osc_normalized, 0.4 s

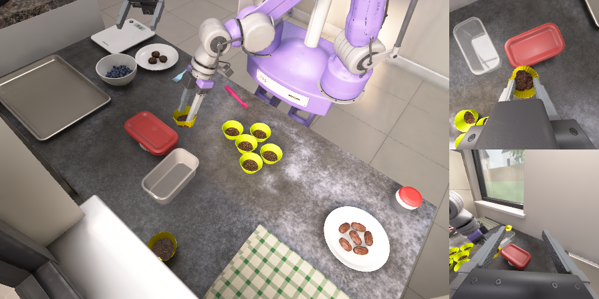R 406 -290 1053, 81 58 -12, 57 -82 -6, 80. L 428 -95 870, 35 -12 -93, -30 -96 1, 39. Camera 809 326 1480, -48 -34 -81, -65 76 7

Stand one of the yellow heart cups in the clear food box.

[0.000, 0.000, 0.000, 0.000, 0.000, 0.000, -1.00, 0.491, 0.399, 0.009, -0.001, 0.005, 0.362, -0.06]
